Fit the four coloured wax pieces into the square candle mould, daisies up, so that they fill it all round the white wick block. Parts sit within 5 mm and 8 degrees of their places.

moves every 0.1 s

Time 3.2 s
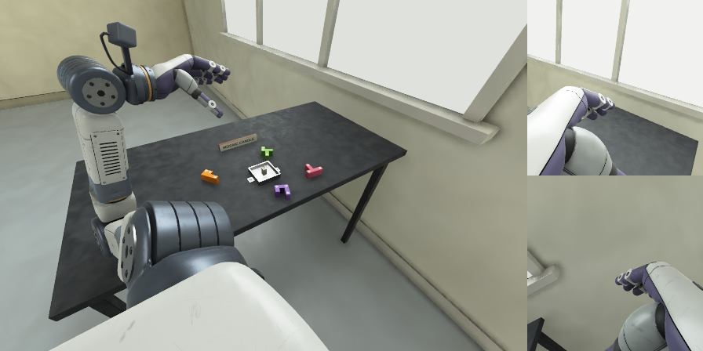C542 R616567283506544590600496495096t515488623i521606624m504606625r487607622l472604602e595610188 L475541366580556521496540408096t515512623i521394624m504394625r487393622l472396602e416603318

hold
R500498500 L500498500
R500491500e500491500 L500491500e500491500
R500482500e500482500 L500483500e500482500
R500474500e501475501 L500475500e500475501
R500472500e502474503 L500472499e499472503
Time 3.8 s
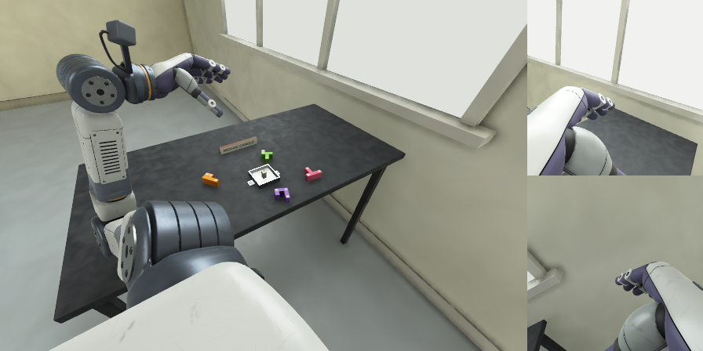C542 R616566283506544590600496495096t515488623i521606624m504606625r487607622l472604602e595610188 L475540366580556521496540408096t515512623i521394624m504394625r487393622l472396602e416603319

R500472500e502474503 L500472500e499472504
R500475500e501476501 L500474500e499474502
R500478500e500477500 L500477500e500477500
R500478500e499478499 L500478500e500478499
R500479500e499478499 L500479500e501479498
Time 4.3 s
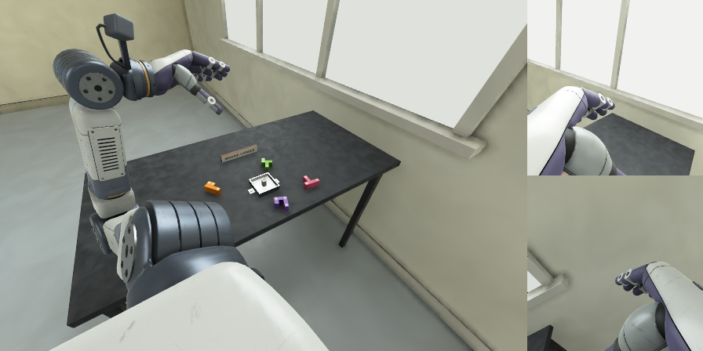C542 R616565283506544590600496495096t515488623i521606624m504606625r487607622l472604602e596609189 L475539366580556520496540408096t515512623i521394624m504394625r487393622l472396602e415602320

R500483500e497481496 L500483500e502483495
Re497488496 Le502490495
hold
hold
hold
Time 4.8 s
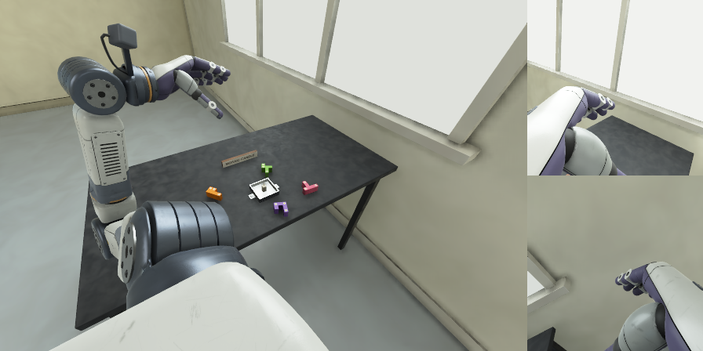C542 R616567283506544590600496495096t515488623i521606624m504606625r487607622l472604602e595611188 L475541366580556521496540408096t515512623i521394624m504394625r487393622l472396602e416604318

hold
L500499500
hold
Li498500500m500512501r500507501l500501500
Li496500500m500543488r500533498l502518507
Li495500500m501558464r502561474l505549500
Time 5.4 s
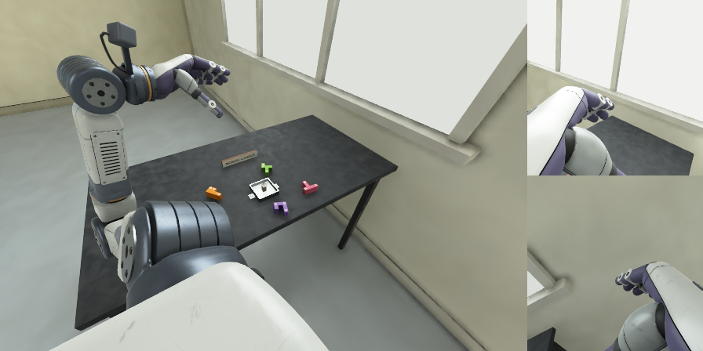C542 R616567283506544590600496495096t515488623i521606624m504606625r487607622l472604602e595611188 L475541366580556521496540408094t515512623i519394624m504411625r487405623l472400604e416603318

Lm502544455r502555453l507562474
Li498500500m502520466r504531452l505544455
Lm501505485r502507473l503515461
Lm501502493r500501491l501500480
Lm500500495r500500495
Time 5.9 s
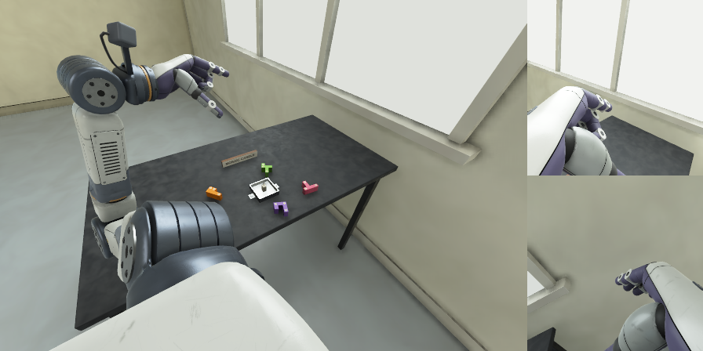C542 R616567283506544590600496495096t515488623i521606624m504606625r487607622l472604602e595611188 L475541366580556521496540408072t515512623i516395624m506457578r490460571l478461563e416603318

L504504502499499500500t500490501i500510501r500499496l501500496
L512512506498498500500t500488501i500511501l500500498
L523522512497496500500t500486501i500514501
L533530517495495500500t500488500i500512500r500500499
L539537520494493500500t500495501i500506501
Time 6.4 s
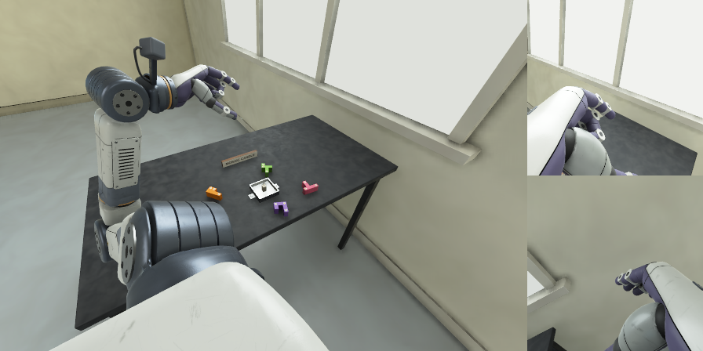C542 R616567283506544590600496495096t515488623i521606624m504606625r487607622l472604602e595610188 L483548370579557522500536407048t515497624i516411625m506456574r490460567l479461560e417606316

L541540521493493500500t501482499i501518499m500500498r500500497l500500498
L542541521494492500500t500495500i500505500m500500499r500500499l501500500
L541541520494493500500t501480498i501519498m500500498r500500498l500500499
L540542520494492500500t499505500i499493500m500500501r500500501l500500501
L539543520493492500500
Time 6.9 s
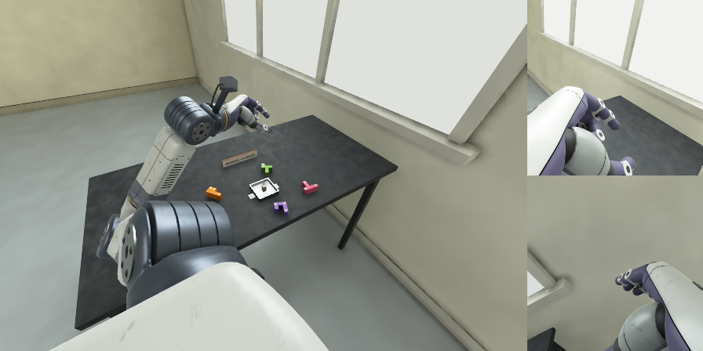C542 R616567283506544590600496495096t515488623i521606624m504606625r487607622l472604602e595610188 L502567380577559525511526404023t516480624i516427625m506456573r490460565l479461559e419608317

L538544519493492500500e510500514
L538546519493493500500e512501515
L535548517494493500500e516505513
L533549516494493500500e519509512
L529552513494492501500e520513507
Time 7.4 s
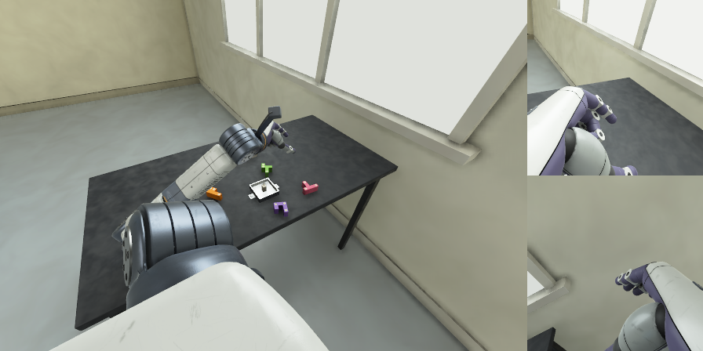C542 R616567283506544590600496495096t515488623i521606624m504606625r487607622l472604602e595611188 L520590388574562527522515404039t515490624i515416625m506456574r490460566l479461559e425610323

L525555511493492501500e519516501
L520558507493493500500e520520492
L516559505493493500500e519522487
L512560504493493500500e518523483
L510559503494493500500e518521483
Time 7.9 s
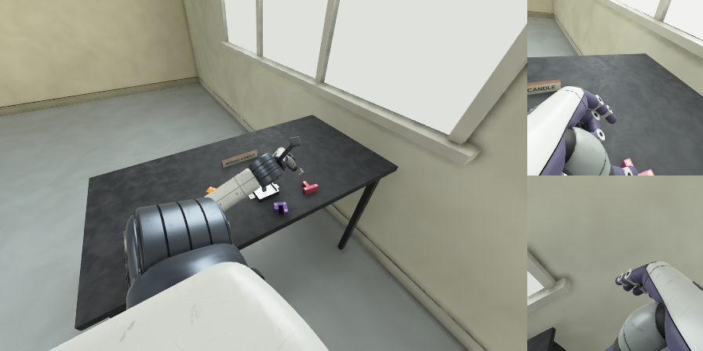C542 R616567283506544590600496495096t515488623i521606624m504606625r487607622l472604602e595611188 L529617392570565529534505406039t515490624i515416625m506456574r490460566l479461559e435619320

L507555502495494500500e515518482
L505544501497496500500e510513485
L502530500
L500515500
hold
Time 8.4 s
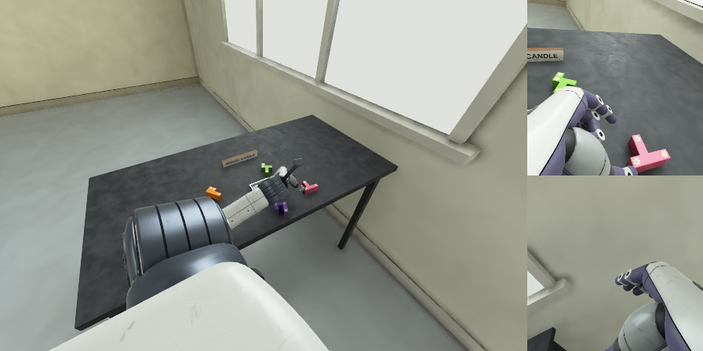C542 R616567283506544590600496495096t515488623i521606624m504606625r487607622l472604602e595610188 L531636393568567529539500408039t515490624i515416625m506456574r490460566l479461559e439624313

hold
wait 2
L510499504
L520501508
L527509510
L526518510
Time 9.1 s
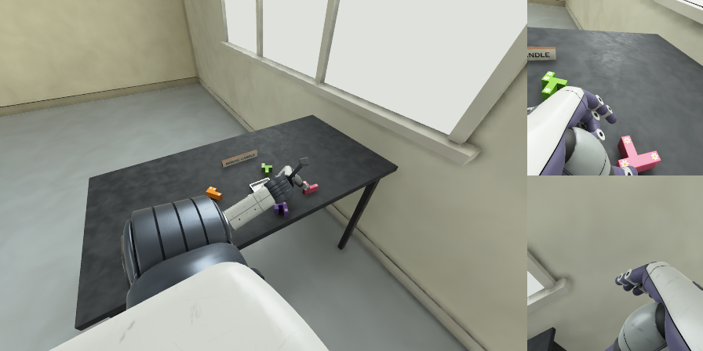C542 R616567283506544590600496495096t515488623i521606624m504606625r487607622l472604602e595610188 L537637395568567529539500408039t515490624i515416625m506456574r490460566l479461559e445626316

L517521506499500500500e516505503
L507519502e507502499
L501512500
hold
L500501500
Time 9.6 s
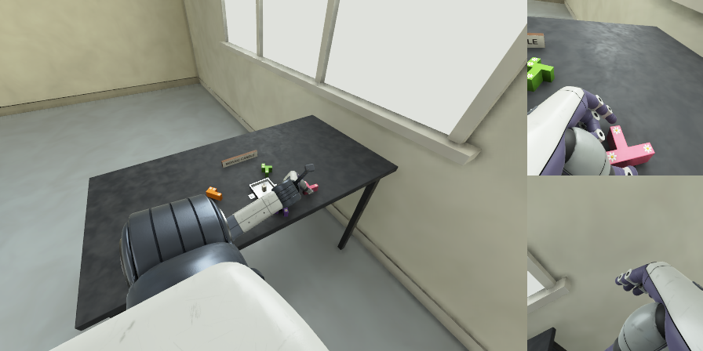C542 R616567283506544590600496495096t515488623i521606624m504606625r487607622l472604602e595611188 L542644397568567529539500408039t515490624i515416625m506456574r490460566l479461559e449628316

hold
hold
Lt500494500i500505500
hold
Lt500494500i500505500
Lt500496500i500505500
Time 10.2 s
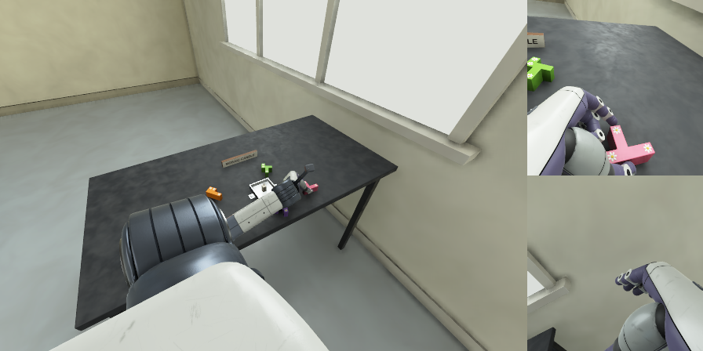C542 R616567283506544590600496495096t515488623i521606624m504606625r487607622l472604602e595611188 L541644397568567529539500408032t515485625i515421625m506456574r490460566l479461559e449628316

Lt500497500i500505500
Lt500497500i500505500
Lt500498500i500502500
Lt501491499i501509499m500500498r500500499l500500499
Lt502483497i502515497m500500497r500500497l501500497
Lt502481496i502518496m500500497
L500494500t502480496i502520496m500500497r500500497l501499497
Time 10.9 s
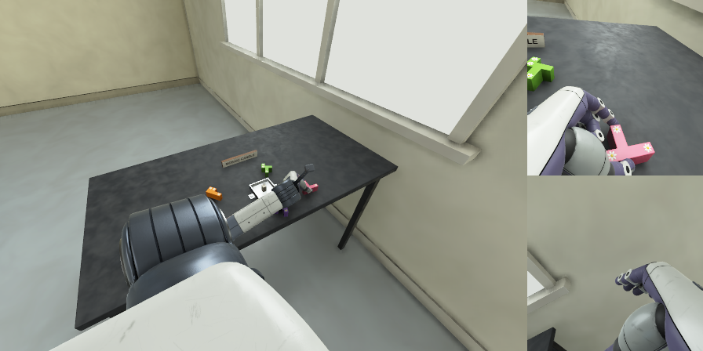C542 R616567283506544590600496495096t515488623i521606624m504606625r487607622l472604602e595611188 L541644397568567529539500408026t515482624i516425625m506456571r490460563l479461557e449628316

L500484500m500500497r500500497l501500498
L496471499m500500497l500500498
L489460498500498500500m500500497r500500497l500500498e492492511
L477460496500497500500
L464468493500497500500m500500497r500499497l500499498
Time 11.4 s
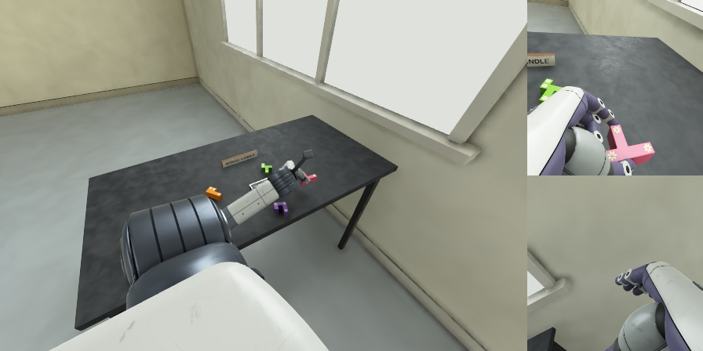C542 R616567283506544590600496495096t515488623i521606624m504606625r487607622l472604602e595611188 L536629396568567531542500409026t515482624i515425626m506456567r491460559l479460554e446625319

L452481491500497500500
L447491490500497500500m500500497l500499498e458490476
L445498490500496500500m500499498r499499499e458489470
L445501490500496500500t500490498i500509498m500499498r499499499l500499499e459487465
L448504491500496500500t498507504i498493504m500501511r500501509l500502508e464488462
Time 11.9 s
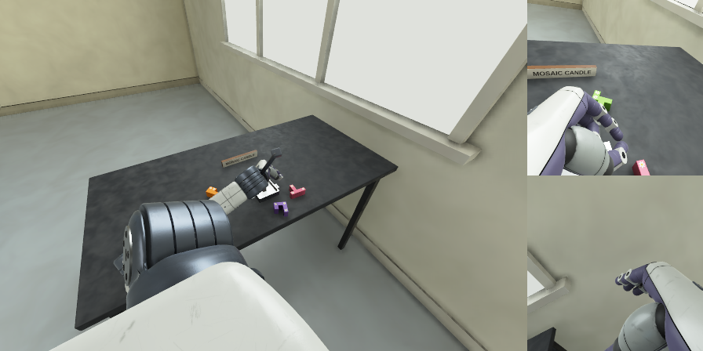C542 R616567283506544590600496495096t515488623i521606624m504606625r487607622l472604602e595611188 L511626391566567534547499412000t516461621i517446622m506455563r490458557l478459552e428620307

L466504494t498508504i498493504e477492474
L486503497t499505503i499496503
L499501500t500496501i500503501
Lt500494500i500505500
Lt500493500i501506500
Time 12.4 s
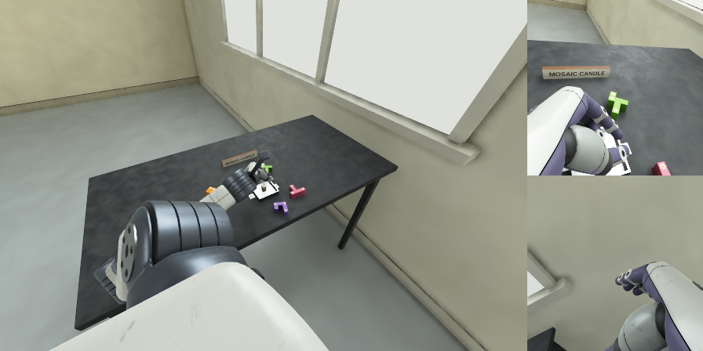C542 R616567283506544590600496495096t515488623i521606624m504606625r487607622l472604602e595611188 L504627390565567535548500412000t515464625i516443626m506457574r490460566l478461560e422618301

Lt500494500i501506500
L501500500t500508500i499494500
L504502499499501502500t500522499i499478499
L507504498499501503500t500529499i499471499
L508505498498501503500
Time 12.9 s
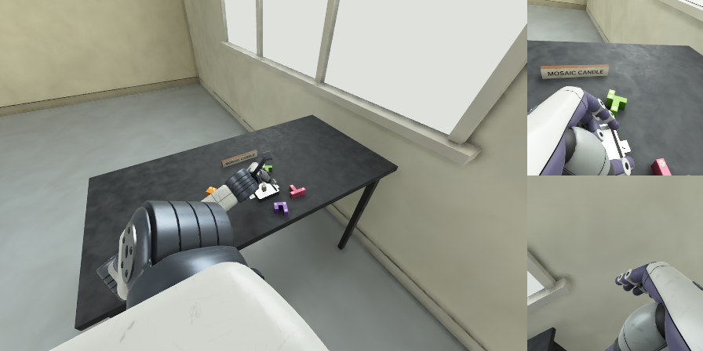C542 R616567283506544590600496495096t515488623i521606624m504606625r487607622l472604602e595611188 L506628390564569534547500412030t515484624i515422626m506457575r490460566l478461560e423618302

L509505498498501503500t500511500
L509505498498501504500
L511505498498502504500
L511506498498502504500
L512507498498502504500
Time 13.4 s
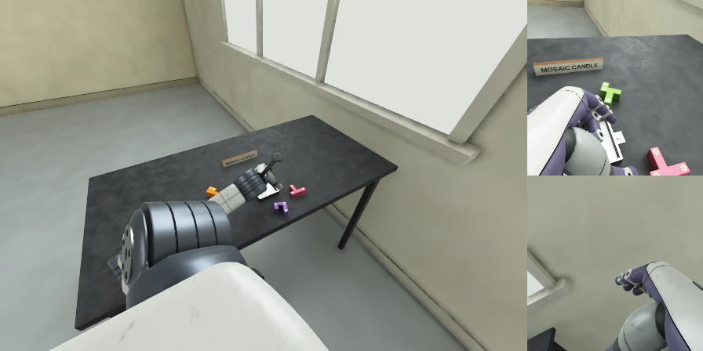C542 R616567283506544590600496495096t515488623i521606624m504606625r487607622l472604602e595611188 L511631389561574530545500411039t515491624i515416625m506457575r490460566l478461560e426619307

L512507497497501505500
L512507497497501505500
L511505498498501505500
L509505498499502504500e505498511
L507504498499501503500
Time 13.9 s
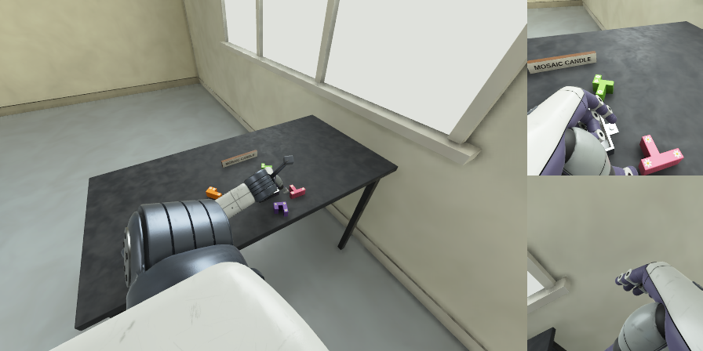C542 R616567283506544590600496495096t515488623i521606624m504606625r487607622l472604602e595611188 L516634387555579527543500410039t515491624i515416625m506457575r490460566l478461560e429619312

L506504499499501502500
L507504499498501502500
L506503499499501502500
L504502499
L501501499500500501500
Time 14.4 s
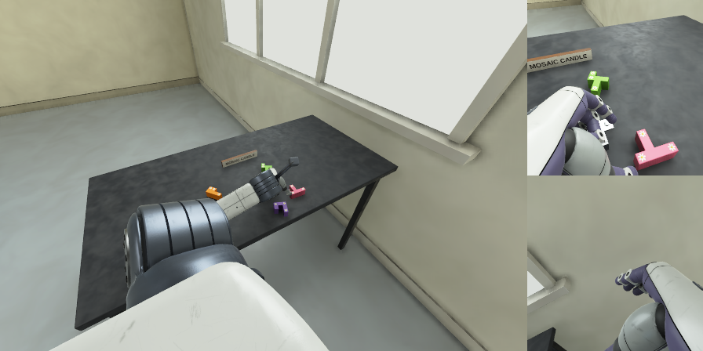C542 R616567283506544590600496495096t515488623i521606624m504606625r487607622l472604602e595611188 L518635387553581525542500409039t515491624i515416625m506457575r490460566l478461560e431620314

L500500500
hold
hold
L507500503
L516501508
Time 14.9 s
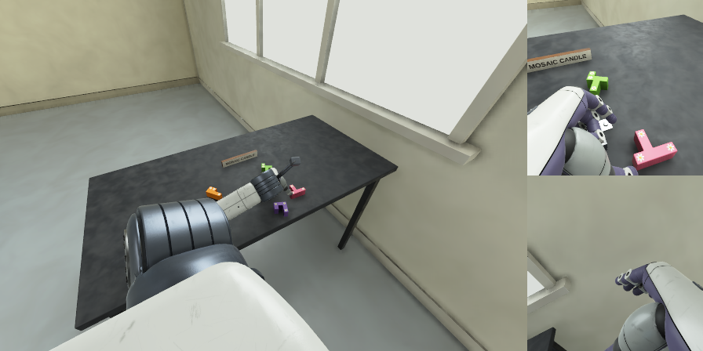C542 R616567283506544590600496495096t515488623i521606624m504606625r487607622l472604602e595611188 L520635387553581525542500409039t515491624i515416625m506457575r490460566l478461560e433620315

L524507511e521504515
L527515512
L520520509
L510521505
L502515501
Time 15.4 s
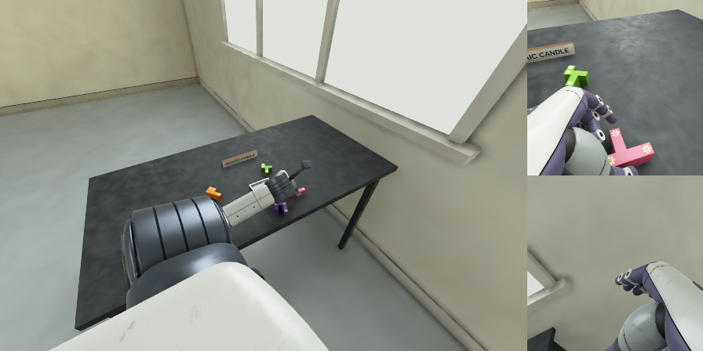C542 R616567283506544590600496495096t515488623i521606624m504606625r487607622l472604602e595611188 L528643392553581525542500409039t515491624i515416625m506457575r490460566l478461560e441623319

hold
L500502499
hold
hold
Lt500494500i500505500
hold
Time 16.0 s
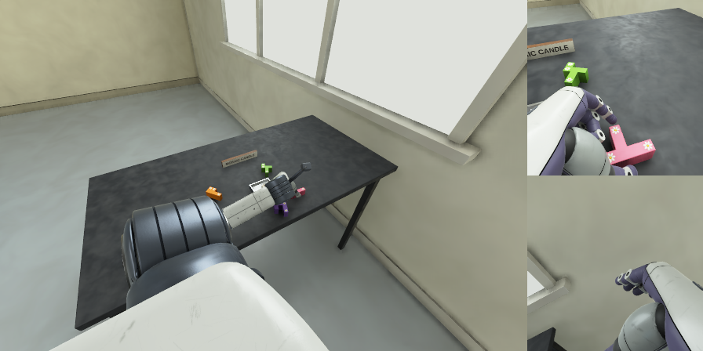C542 R616567283506544590600496495096t515488623i521606624m504606625r487607622l472604602e595611188 L528644391553581525542500409035t515488625i515419625m506457575r490460566l478461560e441623318

Li500505500
Lt500496500i500505500
Lt500497500i500505500
Lt500497500i500505500
Lt500499500i500501500
Lt501492499i501508499m500500498r500500499l501500499
Lt501485497i501514497m500500497r500500497l501500497
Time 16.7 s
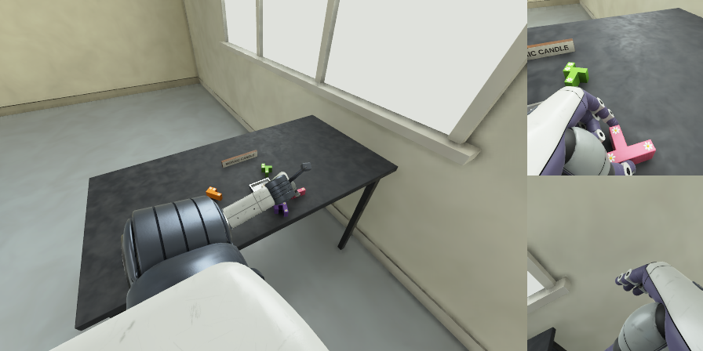C542 R616567283506544590600496495096t515488623i521606624m504606625r487607622l472604602e595611188 L528644391553581525542500409028t515483625i515424625m506457574r490460566l479461559e441623318

Lt502481496i502518496m500500497
L500497500m500500497r500500497l501500497
L499486500t501481496i502519496m500500497r500500497l501500497
L495472500m500500497e496493510
L485460499500499500500m500500497r500500497l500500498e489489511
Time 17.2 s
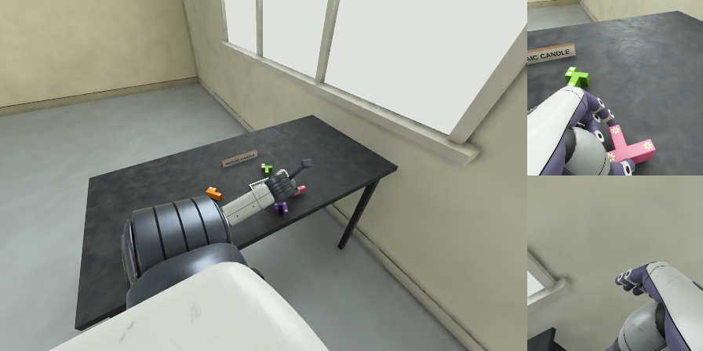C542 R616567283506544590600496495096t515488623i521606624m504606625r487607622l472604602e595611188 L528639391553581525542500409026t515482624i515426625m506457569r491460561l480461555e441622320

L472458498500497500500m500500497r500500497l500500498e481487505
L457469496500496500500e471488490
L446484495500496500500m500500497r499499498l500499498e463489475
L441499495500496500500e460492463
L446509496500497500500e465493460
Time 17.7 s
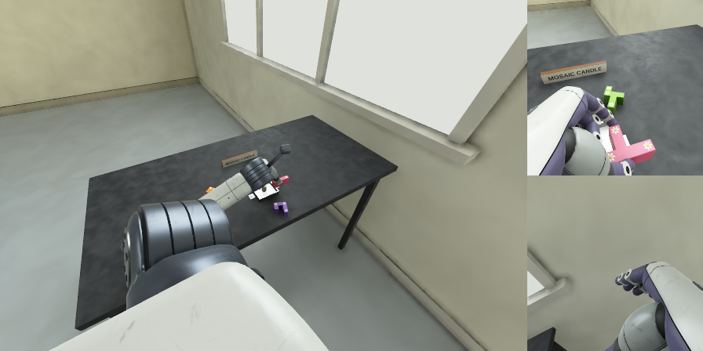C542 R616567283506544590600496495096t515488623i521606624m504606625r487607622l472604602e595611188 L508627390552581528547500412026t515482624i515426625m506457565r490460558l479460552e427617313

L462518497500498500500m500499498r500499499l500499499e477497466
L479520498e488499476
L492514499500499500500e496501488
Lm500499500r500499499l500499500
hold
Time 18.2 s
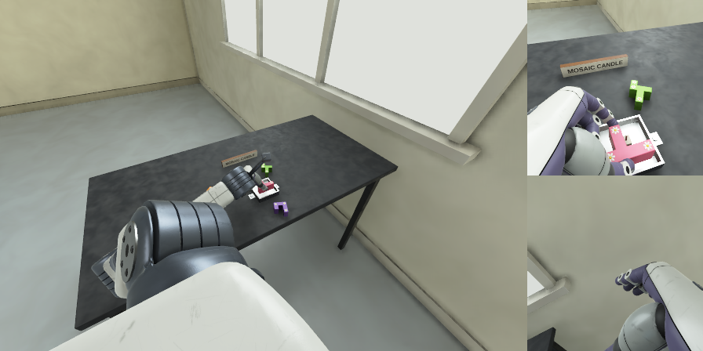C542 R616567283506544590600496495096t515488623i521606624m504606625r487607622l472604602e595611188 L497634389551581529549500413026t515482624i515426625m506455563r490459557l478459551e421616303

L500500500
hold
L500502500501500500500
L500504499502500499500
L500506499
L500506500
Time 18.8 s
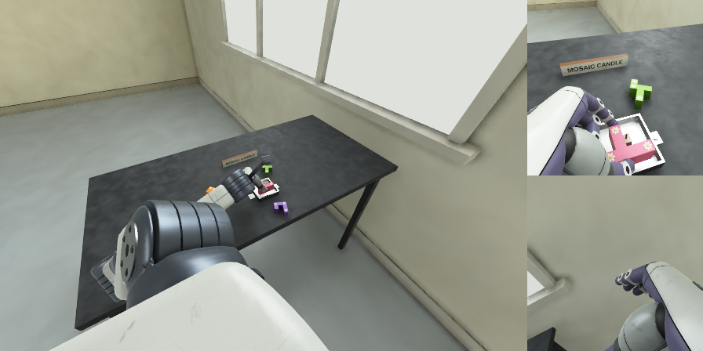C542 R616567283506544590600496495096t515488623i521606624m504606625r487607622l472604602e595611188 L497635389552580530549501413027t515482624i515426625m506455563r490458556l478458551e421617301

L501506500
L501506501
L501505501
L500505501
L500505500
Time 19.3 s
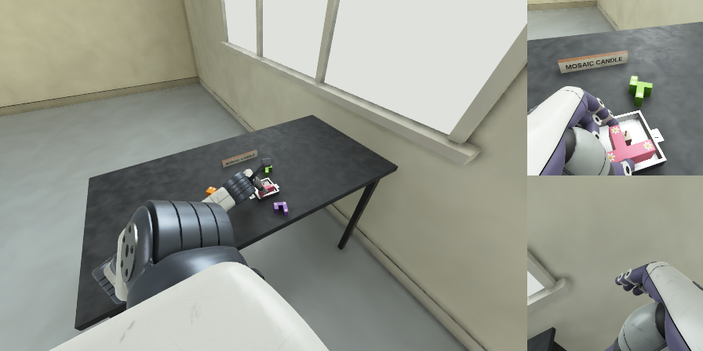C542 R616567283506544590600496495096t515488623i521606624m504606625r487607622l472604602e595611188 L497638389552580530549501413027t515482624i515426625m506455563r490458556l478458551e421618301

L500506499
L501506499
L500506500
L500505500
L499505500
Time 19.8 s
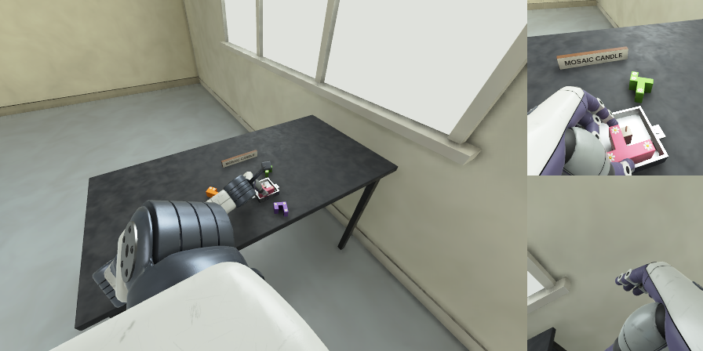C542 R616567283506544590600496495096t515488623i521606624m504606625r487607622l472604602e595611188 L497641389552580530549501413027t515482624i515426625m506455563r490458556l478458551e422618299

L500505499
L500505500
L500504500
hold
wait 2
Lt500488498i502513498r500499500
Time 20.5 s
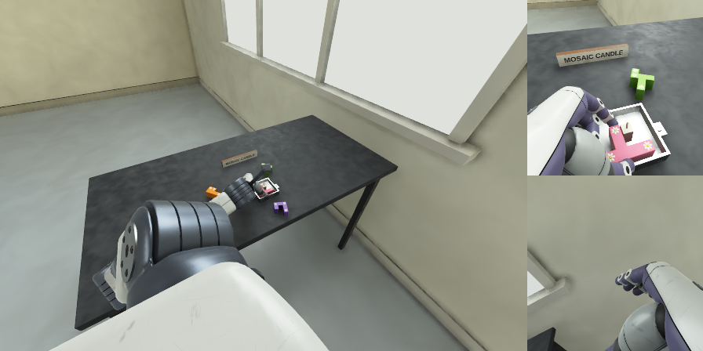C542 R616567283506544590600496495096t515488623i521606624m504606625r487607622l472604602e595611188 L497642389552580530549501413027t515482624i515426625m506455563r490458556l478458551e422619298

Lt500497500i500503500r500499500
Lt500502500i500499500r500501500
Lt501504500i500497500r500501500
Lt500504500i500496500
Lt500503500
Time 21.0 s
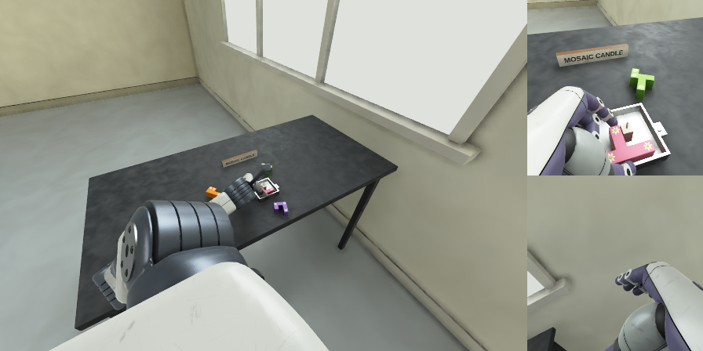C542 R616567283506544590600496495096t515488623i521606624m504606625r487607622l472604602e595611188 L497642389552580530549501413032t515486624i515422625m506455563r490458556l478458551e422619298

Lm500501504r500501502l500501502
Li500499500m500502507r500501506l500501503
L500496500i500499500m500502508l501503504
L500485501m500500506l501501505e495494508
L499473504499502501500m500500504r500500502
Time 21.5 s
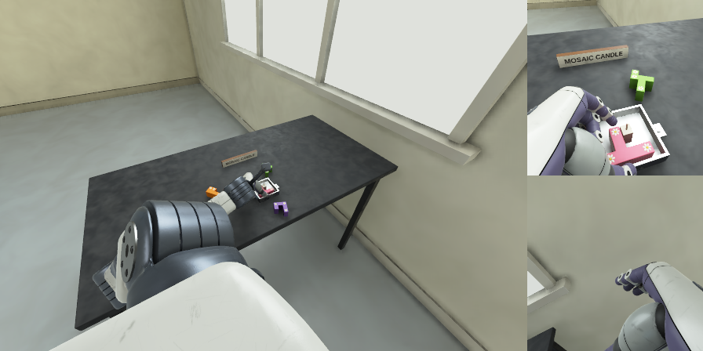C542 R616567283506544590600496495096t515488623i521606624m504606625r487607622l472604602e595611188 L497640389552580530549501413034t515487624i515420625m506457571r490459562l479461556e422618299

L496467513498506504500r500500502l500500503
L494470523496509507500m500500502r500500502
L493479533495512510500r500500502l500500502
L492488539495514512500r500500502l500500501e492465545
L491495542495515512500e494464543
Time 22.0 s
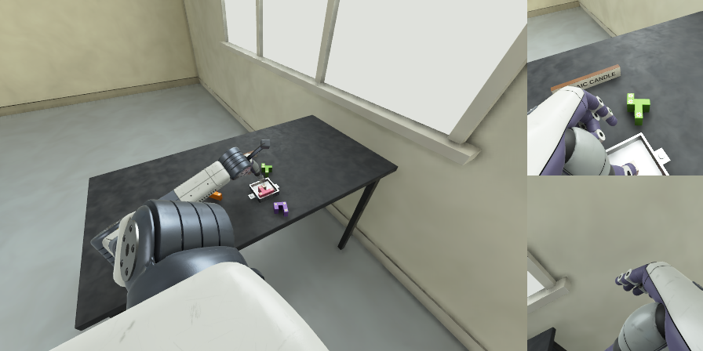C542 R616567283506544590600496495096t515488623i521606624m504606625r487607622l472604602e595611188 L494629400545587518535500406034t515487624i515420625m506457574r490460565l479461559e417606317

L490498542496514512500e498465539
L490502541497514512500
L490504541498514513500
L491510539498514513500
L492513536498514513500
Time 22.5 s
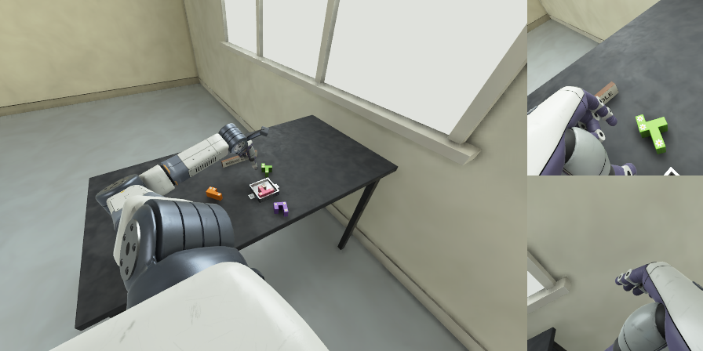C542 R616567283506544590600496495096t515488623i521606624m504606625r487607622l472604602e595611188 L489631419529596503512500401034t515487624i515420625m506457574r490460566l478461559e419591334

L494514530499512511500
L495512523500509508500
L497507512
L498503504501502502500
hold
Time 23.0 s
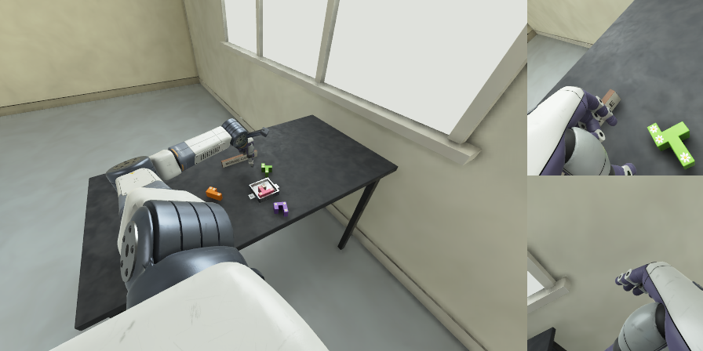C542 R616567283506544590600496495096t515488623i521606624m504606625r487607622l472604602e595611188 L487635428518598499499499400034t515487624i515420625m506457574r490460566l478461559e422585341

hold
L511500499t500497500i500503500e504493507
L522502499
L530509499500499500500t501491499i501509499m500500498r500500498l501500499
L529517500t500497500i500503500m500500499r499500500l501500500
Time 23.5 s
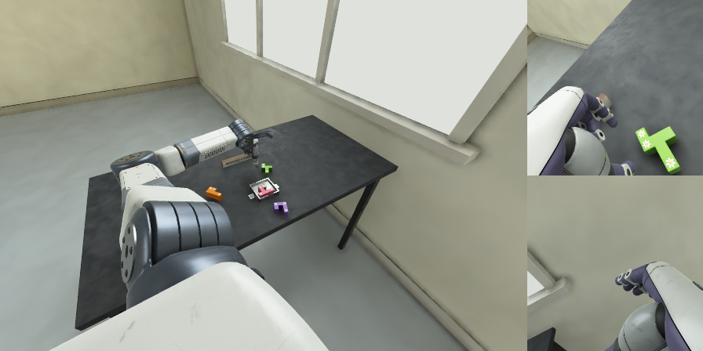C542 R616567283506544590600496495096t515488623i521606624m504606625r487607622l472604602e595611188 L493637428517599500499500400028t515484624i515424625m506457574r490460566l479461559e425582345

L519521500t501491499i501509499m500500498r500500499l500500499
L508519500t500502500i500497500m500500501r500500501l500500501
L501512500
Lt499504501
L500501500
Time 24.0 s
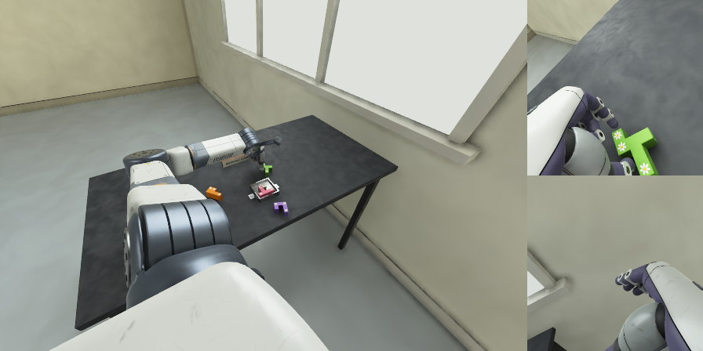C542 R616567283506544590600496495096t515488623i521606624m504606625r487607622l472604602e595611188 L498644428517599500500500400027t515482624i515424625m506457574r490460566l479461560e429582347

hold
hold
Lt500493500i500504501
hold
Lt500494500i500504500
Lt500495500i500506500
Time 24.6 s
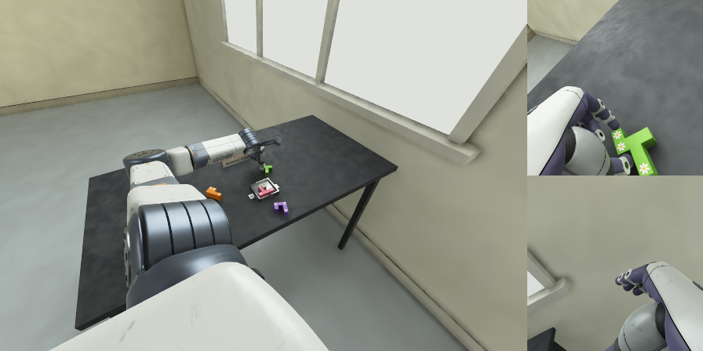C542 R616567283506544590600496495096t515488623i521606624m504606625r487607622l472604602e595611188 L498644428517598500500500400019t515476625i515427626m506457574r490460566l479461560e429583347

Lt500495500i500506500
Lt500495500i500505500
Lt500497499i500504499
Lt501490497i501511497m500500498r500500498l500500498
Lt501484495i502517495m500500497r500500497
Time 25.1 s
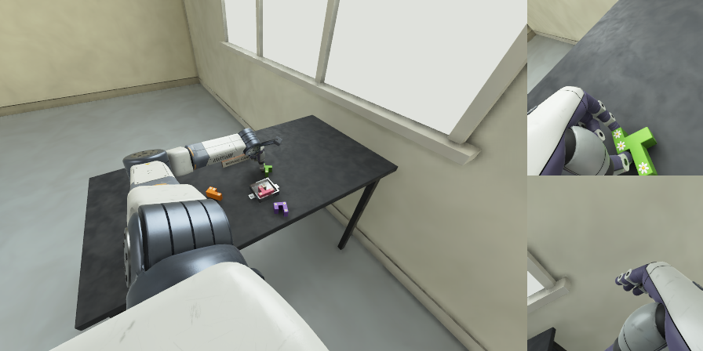C542 R616567283506544590600496495096t515488623i521606624m504606625r487607622l472604602e595611188 L498644428517599500500500400014t515473624i515431626m506457574r490460566l479461559e429583347

Lt502481494i503519494m500500497l501500497
L500494500m500500497r500500497
L500483499500501500500m500500497r500500497l501499497
L500477499500506500500m500500497
L500480499500513500500m500500497r500500497l500500498
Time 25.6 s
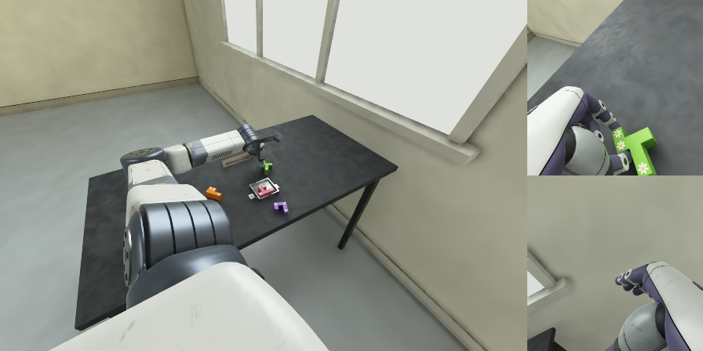C542 R616567283506544590600496495096t515488623i521606624m504606625r487607622l472604602e595611188 L498639428517599499497500400013t515472624i516432625m506457569r490460561l479460555e428581347

L501485499500519500500m500500497l500500498
L501488498500521500500m500500497r500499497l500500498
L502488497500522499500
L502489496500522499500m500499498l500499498
L502489495500522500500m500499498r499499498
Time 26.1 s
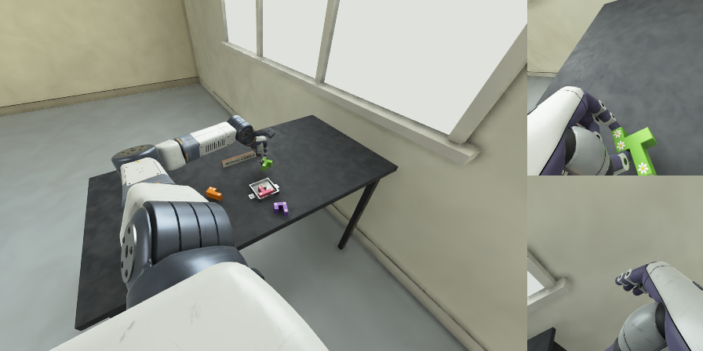C542 R616567283506544590600496495096t515488623i521606624m504606625r487607622l472604602e595611188 L499633426517598494465500406013t515472624i516432625m506456565r491459558l479460552e425579346

L502490494500521500500
L503491494500521500500
L503492493500521500500
L504493492500522500500e503496504
L504493491499522500500
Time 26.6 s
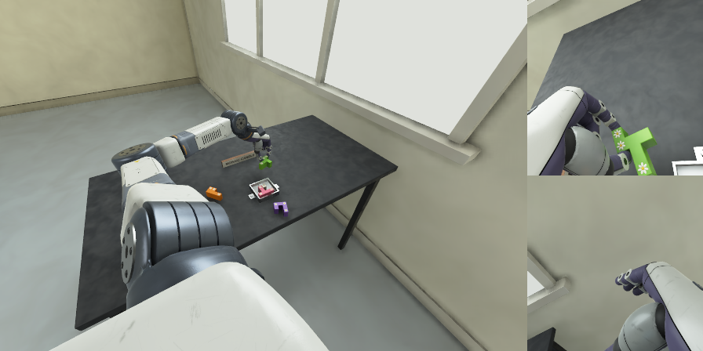C542 R616567283506544590600496495096t515488623i521606624m504606625r487607622l472604602e595611188 L500629423513598488435500424014t515472624i516432625m506455563r490458556l478459551e426578347

L504494490499522500500
L504495490500522500500
L504497489500522500500
L504497489500522500500
L504498489500521500500
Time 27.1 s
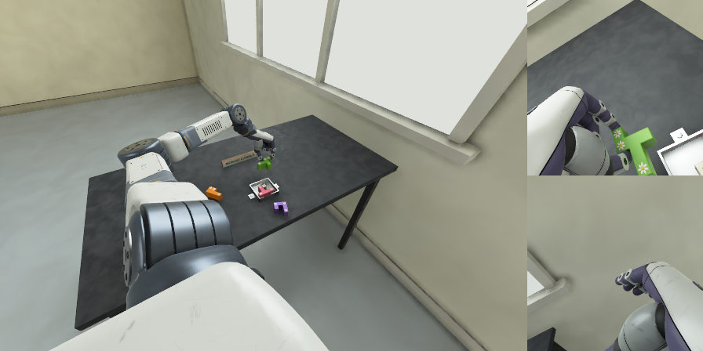C542 R616566283506544590600496495096t515488623i521606624m504606625r487607622l472604602e595610188 L502626418508598484412499453014t515472624i516432625m506455563r490458556l478459551e429577349

L504499489500521500500
L505499489500521500500
L505499489499521500500e511489510
L505500489499521500500
L504500489499522500500
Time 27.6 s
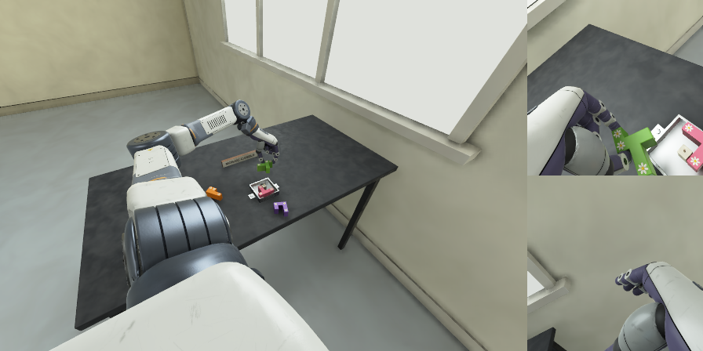C542 R616567283506544590600496495096t515488623i521606624m504606625r487607622l472604602e595610188 L504626412502598482401499486014t515472624i516432625m506455563r490458556l478459551e434573353

L504500489500522500500
L504499489500522500500
L505500488500521500500
L505500488499521500500
L505501488499521500500
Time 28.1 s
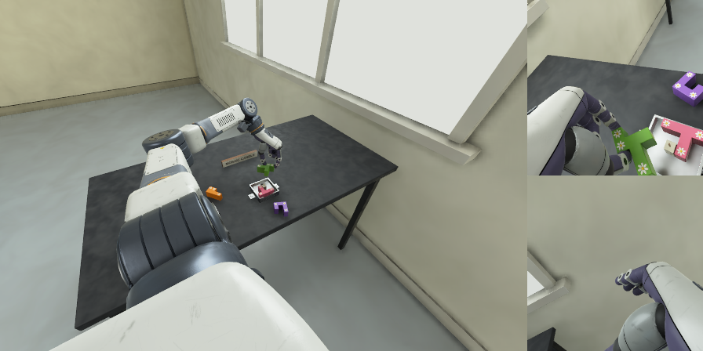C542 R616567283506544590600496495096t515488623i521606624m504606625r487607622l472604602e595610188 L506626407496598482402500522014t515472624i516432625m506455563r490458556l478459551e441575357

L505501488500522500500
L505501488500521500500
L504501488500521500500
L505502488500521500500t503482495i501518495r500499499l500499499
L504503489500522501500
